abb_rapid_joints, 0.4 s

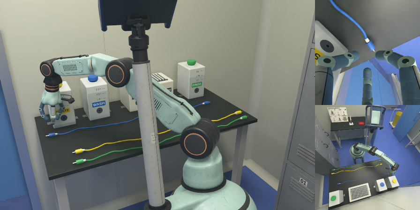R joints -40 43 48 -5 70 -77, 521 441 882, 9 14 -99, -45 89 9, 35, tips 0 -26 146, 22 13 147, -22 13 147. Torso joints 117. Base. Camera -784 523 1521, 82 -39 -43, -43 -90 -1
MoveAbsJ [-39.9,43.4,47.9,-5.1,70.0,-76.6], vmax, fine, tool0;
g_MoveTo 35.5;
Set_thumb [0.0,-26.1,146.5];
Set_index [22.2,12.7,146.6];
Set_middle [-22.2,12.7,146.6];
Set_torso [117.2];
Set_base [0.0,0.0,0.0];

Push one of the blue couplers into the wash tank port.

MoveAbsJ [-40.5,46.1,44.2,-5.0,71.2,-77.5], vmax, fine, tool0;
g_MoveTo 36.2;
Set_index [22.9,12.6,146.6];
Set_middle [-23.0,12.6,146.6];
